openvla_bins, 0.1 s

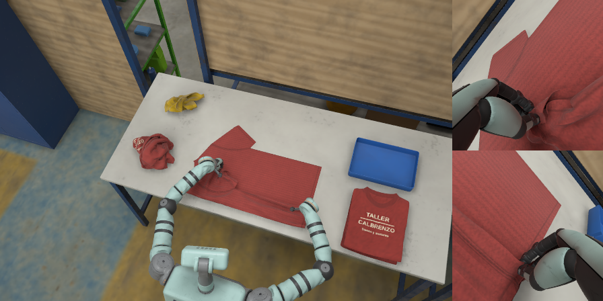R 418 305 2116, 4 62 78, 35 -74 57, 0, tips 14 42 101, 18 48 106, 3 43 104. L -38 106 2278, 5 58 82, -43 75 -50, 0, tips 17 -41 102, 19 -51 106, 5 -43 103. Base. Camera 2877, -9 -50 -86

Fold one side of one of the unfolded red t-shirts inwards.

128 128 128 128 128 128 0 128 128 128 128 128 128 128 128 128 128 128 129 128 128 128 0 128 128 128 128 128 128 128 128 128 128 128 128
